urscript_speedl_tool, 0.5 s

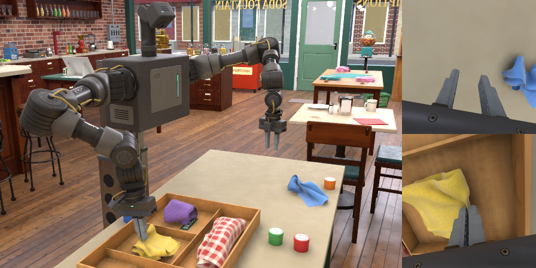R -178 616 1082, 16 98 -7, -91 17 38, 3. L 303 506 1640, 0 100 1, 73 0 -68, 31. Base. Camera 657, 0 26 96, 100 0 0

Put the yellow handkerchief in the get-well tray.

speedl(in_tool([0.001, 0.008, 0.002, 0.00, -0.01, 0.00]), a=5) # right
rq_move(250) # right
speedl(in_tool([0.000, 0.000, 0.000, 0.00, 0.00, 0.00]), a=5) # left
rq_move(183) # left
set_base([0.000, 0.000, 0.000])
